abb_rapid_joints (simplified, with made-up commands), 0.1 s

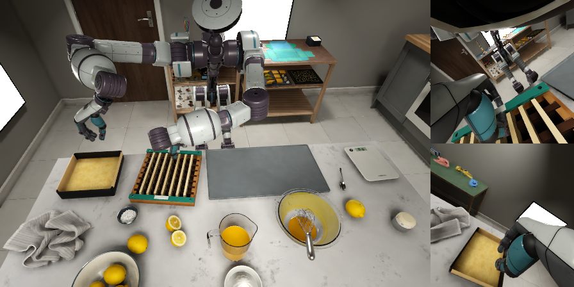R joints 159 66 -121 104 76 -115 123, 650 -538 259, 1 0 -100, -11 -99 0, 15, tips 22 40 153, 30 75 154, 6 76 155. L joints 115 -5 -96 72 -53 99 71, 553 -245 30, -6 3 -100, 99 -13 -6, 6, tips 26 -39 133, 27 -74 135, 9 -56 79. Torso joints 423. Base. Camera 1414 -140 913, -71 8 -70, 10 99 0
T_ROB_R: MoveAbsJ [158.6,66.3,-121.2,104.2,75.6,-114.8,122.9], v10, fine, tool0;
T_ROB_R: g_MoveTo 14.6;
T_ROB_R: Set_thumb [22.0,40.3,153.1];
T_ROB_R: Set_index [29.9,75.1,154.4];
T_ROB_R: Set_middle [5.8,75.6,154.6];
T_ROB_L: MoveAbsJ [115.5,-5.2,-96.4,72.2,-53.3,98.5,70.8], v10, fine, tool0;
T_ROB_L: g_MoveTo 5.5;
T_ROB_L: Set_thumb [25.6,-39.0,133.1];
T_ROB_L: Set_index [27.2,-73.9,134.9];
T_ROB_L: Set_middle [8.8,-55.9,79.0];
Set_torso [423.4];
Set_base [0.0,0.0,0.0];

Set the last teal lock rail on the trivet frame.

T_ROB_R: MoveAbsJ [158.5,66.4,-121.2,104.1,75.5,-114.7,122.8], v10, fine, tool0;
T_ROB_R: Set_thumb [21.9,40.4,153.1];
T_ROB_R: Set_index [29.9,75.2,154.3];
T_ROB_R: Set_middle [5.9,75.0,154.5];
T_ROB_L: MoveAbsJ [115.2,-5.5,-96.5,71.6,-53.4,98.8,70.4], v30, fine, tool0;
T_ROB_L: g_MoveTo 0.0;
T_ROB_L: Set_thumb [25.8,-47.1,130.1];
T_ROB_L: Set_index [28.7,-64.9,129.9];
T_ROB_L: Set_middle [8.8,-56.0,78.9];
Set_base [0.1,0.1,0.0];
